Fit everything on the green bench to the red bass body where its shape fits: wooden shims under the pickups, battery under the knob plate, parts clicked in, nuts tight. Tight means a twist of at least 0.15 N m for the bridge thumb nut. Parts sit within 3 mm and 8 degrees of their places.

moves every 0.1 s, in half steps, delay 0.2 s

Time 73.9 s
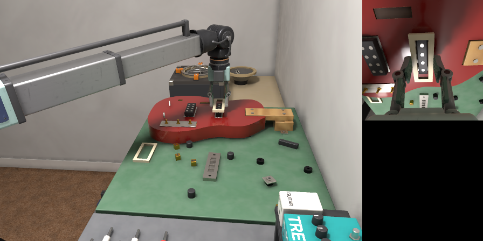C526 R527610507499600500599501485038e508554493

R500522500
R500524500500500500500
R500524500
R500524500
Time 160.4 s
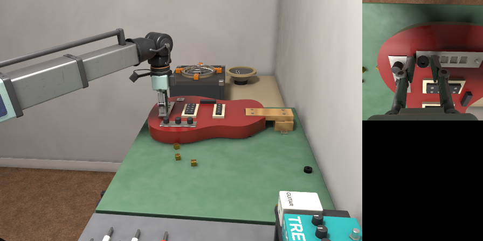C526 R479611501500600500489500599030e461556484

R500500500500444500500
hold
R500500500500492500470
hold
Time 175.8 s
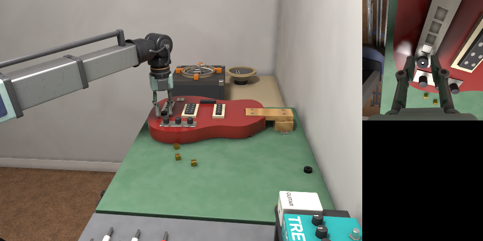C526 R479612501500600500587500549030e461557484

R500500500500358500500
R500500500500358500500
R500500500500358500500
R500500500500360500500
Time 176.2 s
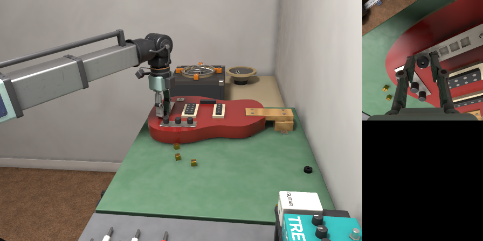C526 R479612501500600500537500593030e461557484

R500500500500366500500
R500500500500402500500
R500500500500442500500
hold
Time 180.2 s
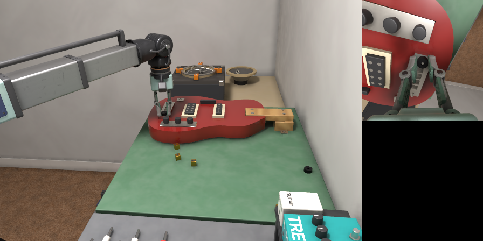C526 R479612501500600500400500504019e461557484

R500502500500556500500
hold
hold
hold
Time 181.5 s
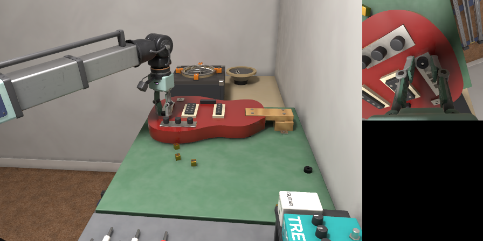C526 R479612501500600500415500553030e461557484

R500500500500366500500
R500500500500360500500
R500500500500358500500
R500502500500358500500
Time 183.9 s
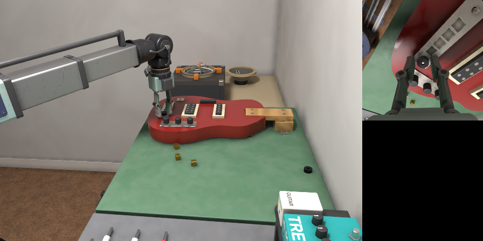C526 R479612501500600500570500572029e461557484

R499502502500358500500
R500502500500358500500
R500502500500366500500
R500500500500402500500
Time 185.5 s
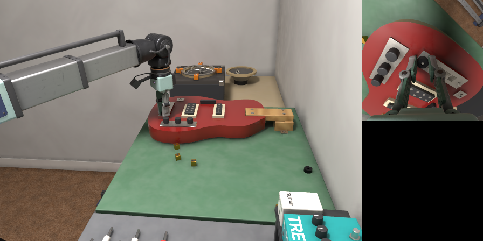C526 R479612501500600500453500588021e461557484

R501502498500634500500
R501502498500638500500
R501502498500640500500
R501502498500642500500
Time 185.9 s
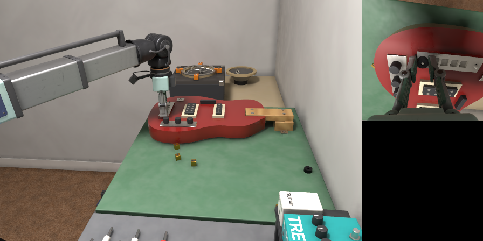C526 R479612501500600500518500598021e461557484

R501502498500642500500
R501502498500642500500
R501502498500642500500
R501502498500642500500
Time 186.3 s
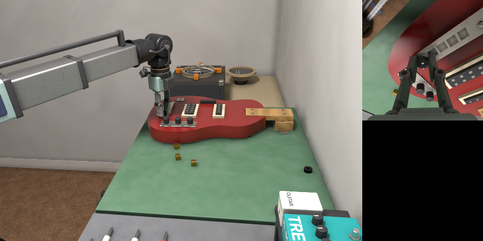C526 R479612501500600500581500558021e461557484

R501502498500642500500
R501502498500642500500
R501502498500642500500
R501502498500642500500
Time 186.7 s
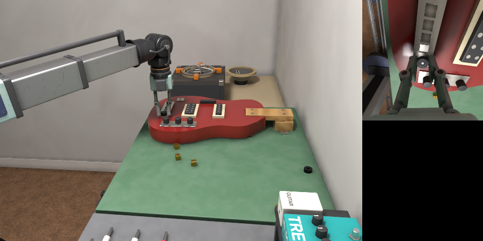C526 R479612501500600500599500485021e461557484

R501502498500642500500
R501504498500642500500
R501504498500642500500
R501504498500642500500
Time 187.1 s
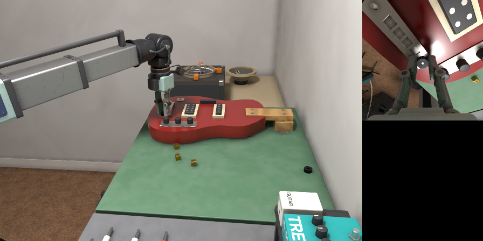C526 R479612501500600500560500420021e461557484

R501504498500640500500
R501504498500626500500
R501504498500610500500
R498504499498596499500
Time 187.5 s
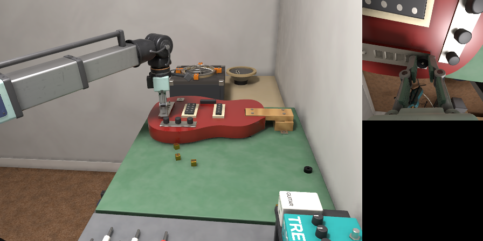C526 R479612501500600501491501400020e461557484

R498504499500584500500
R498504499500572500500
R498504499500560500500
R500504500500540500500
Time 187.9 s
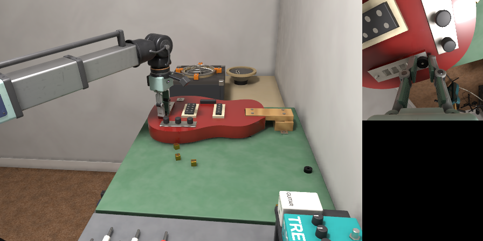C526 R479612501500600500446500416021e461557484

R500504500500522500500
R500504500500510500500
hold
hold
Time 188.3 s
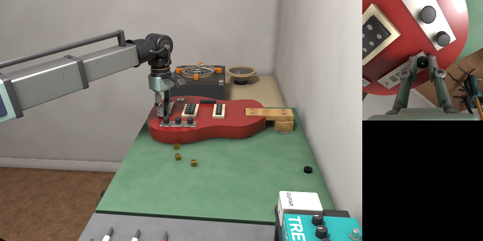C526 R479612501500600500432500427020e461557484

hold
R498504499500524500500
R498504499500542500500
R498504499500542500500
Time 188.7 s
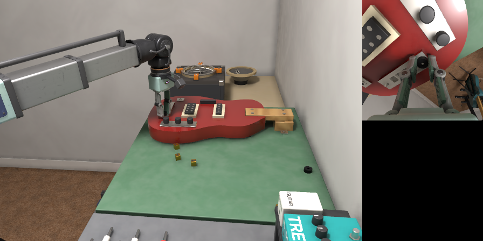C526 R479612501500600500430500429020e461557484

hold
hold
hold
hold
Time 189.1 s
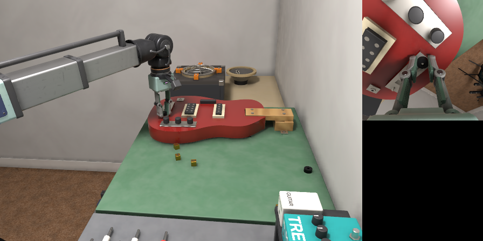C526 R479612501500600500419500441019e461557484

hold
R500504500500526500500
R500504500500546500500
R500504500500546500500
hold
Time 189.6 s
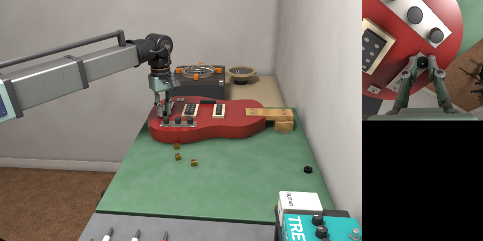C526 R479612501500600500416500446020e461557484

hold
hold
hold
hold
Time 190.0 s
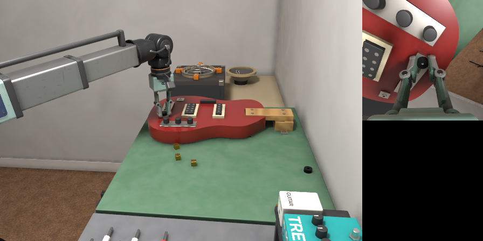C526 R479612501500600500409500459020e461557484

R499504502500504500510
hold
hold
hold
hold
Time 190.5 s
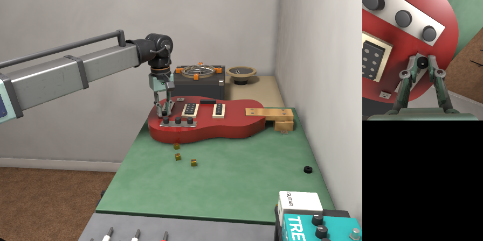C526 R479612501500600500408500461025e461557484

hold
R500498500
R500488500
R507476494500498500500
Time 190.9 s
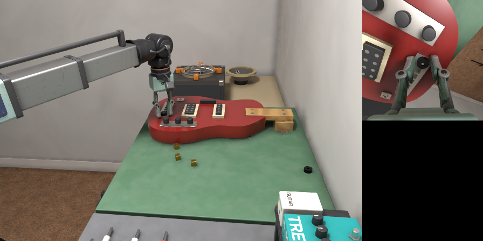C526 R479612501500600500408500461030e461557484

R520468485
R546468468498492499500
R575472449496486498500
R596478432495476497503
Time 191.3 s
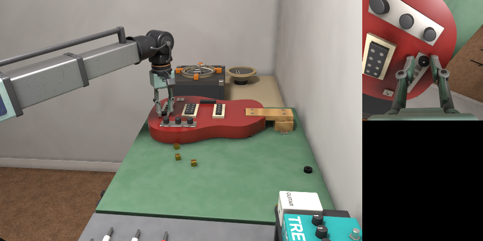C526 R482608499500600500408500460030e463553482

R609486423493468497500
R615492419492464494500
R618496418490462493500
R619498416490462493500
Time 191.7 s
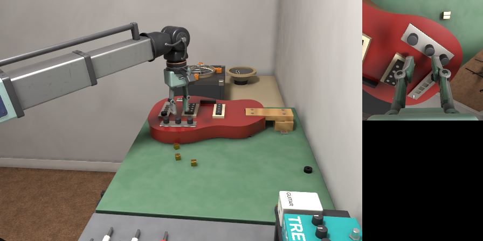C526 R498606488502600497415500447033e477551474

R619502415490460493500
R619504416493460492500
R619504416493460492500
R619506416493460490500
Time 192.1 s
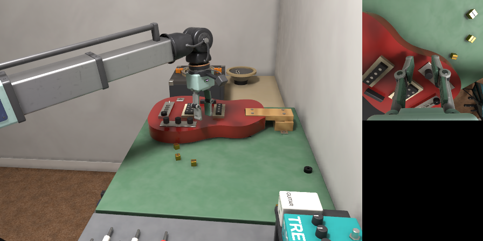C526 R517606474507600493429500430033e492551465

R619508416493460490500
R619510416493460490500
R618510418493462490500
R618512418493462490500
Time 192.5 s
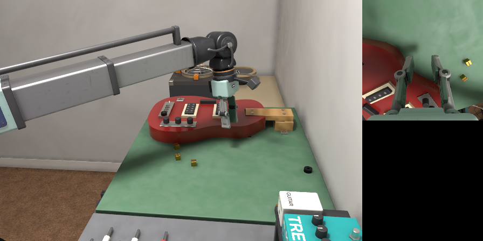C526 R536607461513599492446500416033e506552454

R620514419496462489500
R618516418496460489500
R619520416496460489500
R615522419496462489500
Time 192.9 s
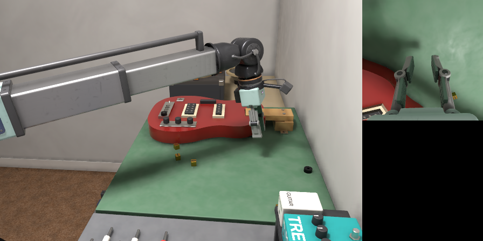C526 R555609448520598493465500406033e520555443

R611526424498466490500
R598530433499474493500
R578534446498484495500
R553536463
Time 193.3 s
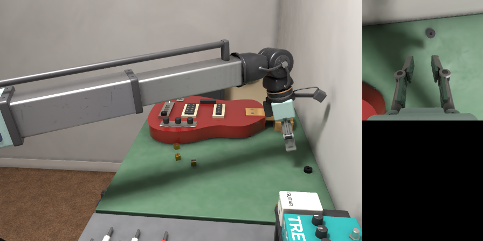C526 R572613436526597496484500401033e534559430

R530536479499496497500
R513528491
R504520497
R500512500
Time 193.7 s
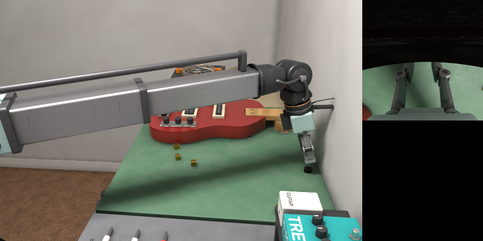C526 R579618431527596496488500401033e540564426

R500508500
hold
hold
hold
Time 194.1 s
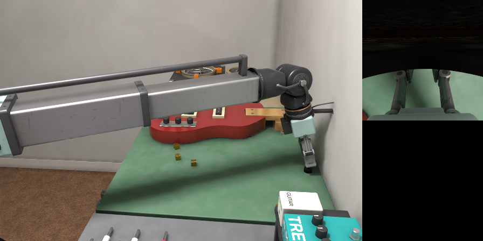C526 R579620431528596497488500401033e540565426

R500510500500506500500
R500522500500510500500
R499530502500510500500
R499532502
R500524500
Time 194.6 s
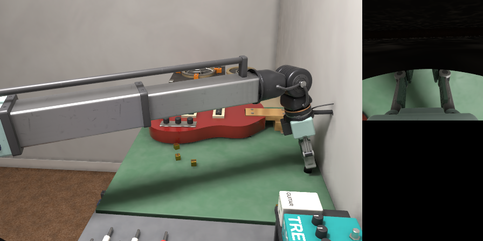C526 R579622431527596496485500401033e540568426

R500518500
hold
hold
hold
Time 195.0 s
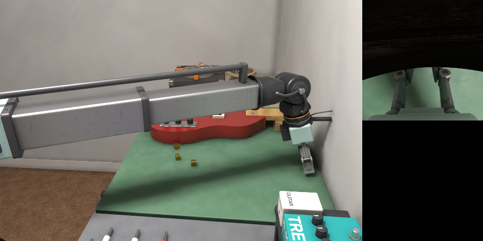C526 R579626431527596495483500401033e540571427

R500500500500500500467
hold
hold
hold
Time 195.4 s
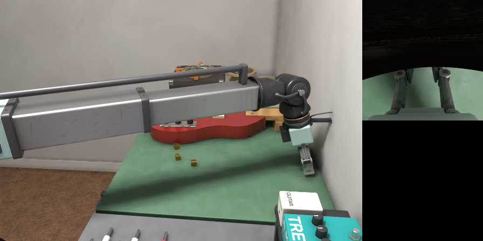C526 R579626431527596495483500401025e540571427

hold
hold
R500492500
R500480500
R489462508500498500500
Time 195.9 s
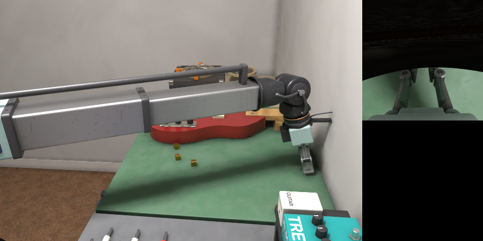C526 R579626431527596495483500401019e540571427

R473442525500494500500
R452432546500484500500
R434434566500472500500
R421444580500460500500
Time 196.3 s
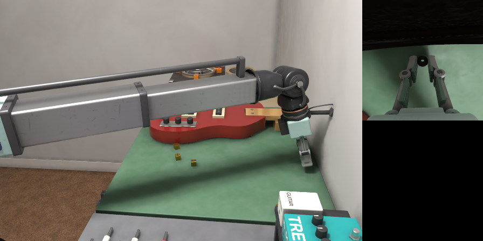C526 R576618434527596496486500401019e536564429

R413454587500454500500
R410462588500450500500
R410468588500448500500
R410470588500448500500
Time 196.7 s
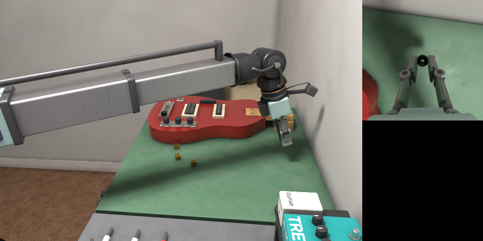C526 R563610447528596502509500400019e524557437

R409474590499448502500
R409476590499448502500
R409480590502448501500
R409480590502448501500
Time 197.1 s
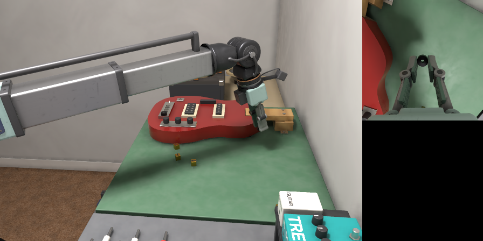C526 R549606462526596510537499407019e511553446

R409482590502448501500
R409484590500448500500
R407486591500448500500
R407488591500448500500
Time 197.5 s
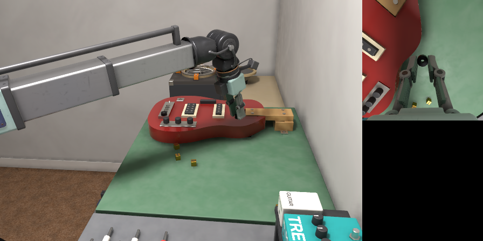C526 R534603476522596517562500422019e500550454

R407488591500448500500
R408490592502448501500
R408492589499448502500
R407494591501448503500
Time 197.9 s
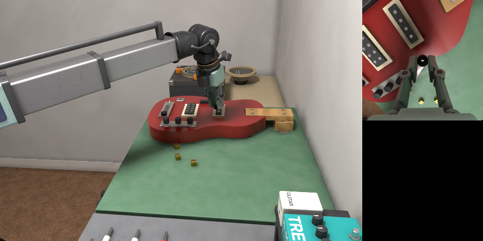C526 R519601490516596522582499442019e489548464

R408494589500448500500
R407496591502448501500
R407498591500448500500
R407502591500450500500
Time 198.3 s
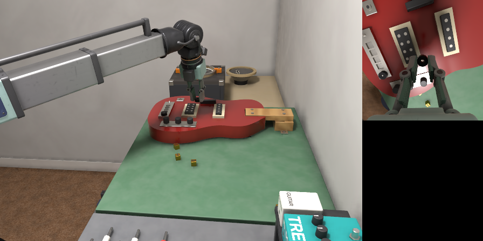C526 R504600505509596526595500468019e480548475

R406506593500454500500
R412512585500462500500
R424518573502474501500
R445524552
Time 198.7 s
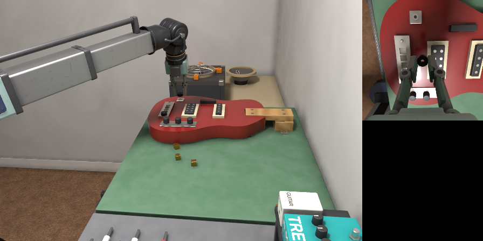C526 R490601519502596527600499494019e470548487

R468530531
R487528514500498500500
R496522505
R499514502
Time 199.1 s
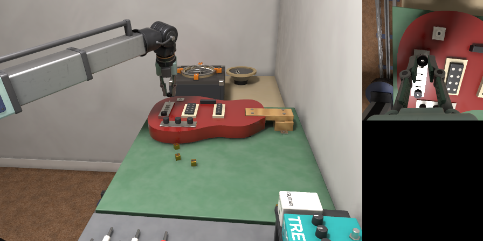C526 R483605526500596528600500500019e465552493

hold
hold
hold
hold
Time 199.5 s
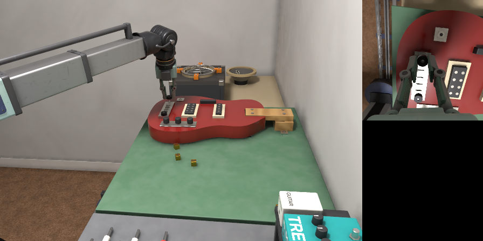C526 R483607526500596528600500500019e465554493

R500506500
R500512500499500502500
R500516500
R500518500
R500516500
R500514500
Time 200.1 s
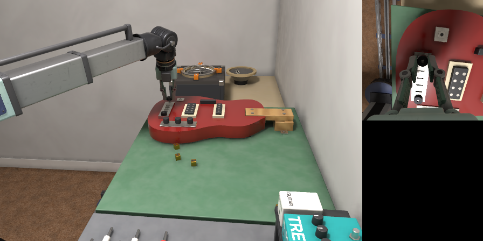C526 R483608526500596527600500500019e465555493

hold
hold
R500504500500500500510
hold
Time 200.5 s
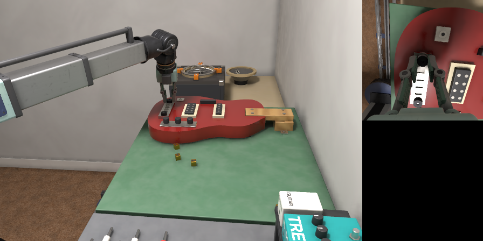C526 R483610526500596527600500500019e465557493

hold
hold
hold
hold
hold
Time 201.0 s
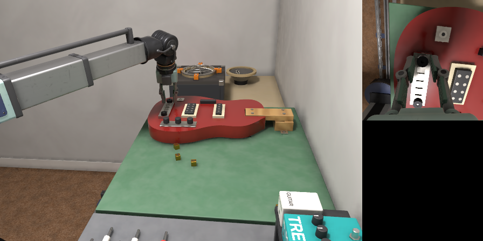C526 R483611526500596527600500500029e465557493

R500500500491500500500
R501500503480500500500
R500500504470500499500
R501500507465500499500
R500500504464500501500
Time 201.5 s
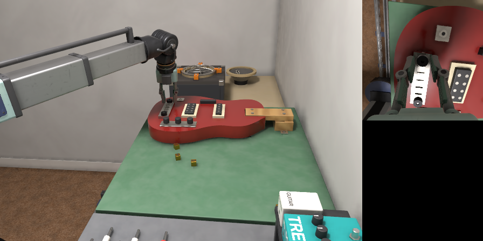C526 R483611526500598522600500500029e465556498

R500500504469492501500
R499500502478458499500
R500500500488420497500
R500500500495390497500
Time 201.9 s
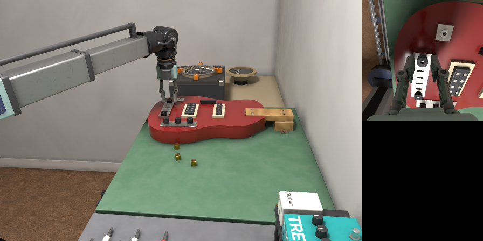C526 R483611527500600503600500502029e466555508

R500500500498376499500
R500500500500370500500
R500500500500368500500
R500500500500368500500
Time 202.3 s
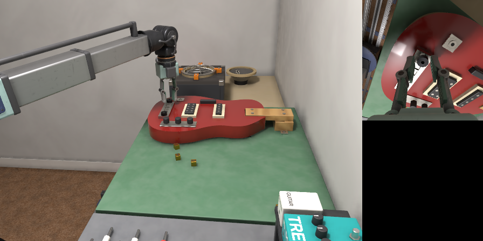C526 R483611527500600500583500556029e466555509

R500500500500368500500
R500500500500366500500
R500500500500366500500
R500500500500366500500
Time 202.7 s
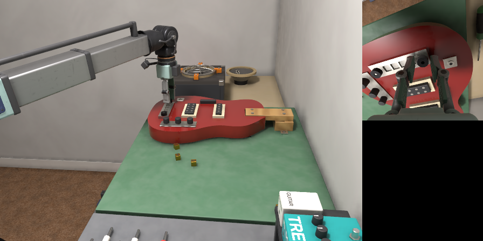C526 R483611527500600500525500597029e466555509

R500500500500374500500
R500500500500408500500
hold
R500500500500478500500
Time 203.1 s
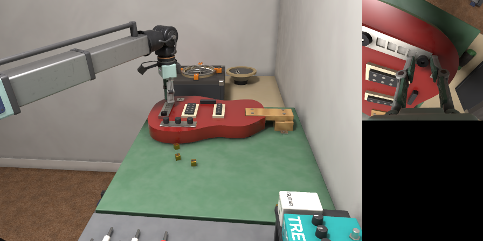C526 R483611527500600500455500589029e466555509

R500500500500492500471
hold
hold
hold
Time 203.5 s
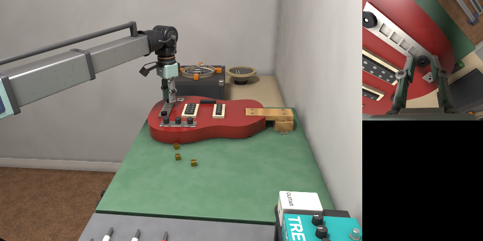C526 R483611527500600500442500581022e466555509

R500500500500508500500
R500502500500544500500
R500502500500586500500
R500502500500618500500
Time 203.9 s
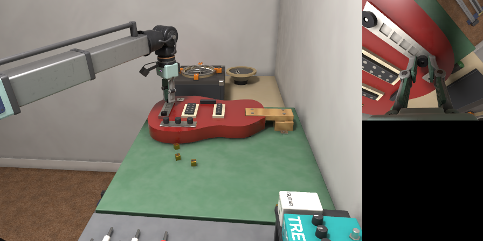C526 R483611527500600500443500582020e466555509

R500502500500634500500
R500502500500640500500
R500502500500642500500
R500502500500642500500
